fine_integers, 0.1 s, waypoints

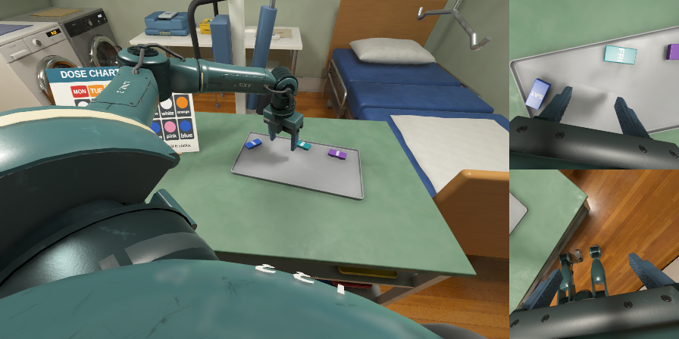R 375 -180 346, 0 0 -100, 0 -100 0, 110. L 530 368 62, 17 1 -99, 9 -100 1, 71. Base. Head 45 47. Camera 86 56 499, 48 48 -73, 71 -71 0
37520,-18006,34555,31411,3,14,11000,53020,36792,6184,31257,1363,2634,7103,0,0,0,7831,8182

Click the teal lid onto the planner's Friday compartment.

37501,-18003,34528,31418,4,3,11000,56646,35005,6229,31252,1518,2801,7103,-55,-7,8,7799,8173
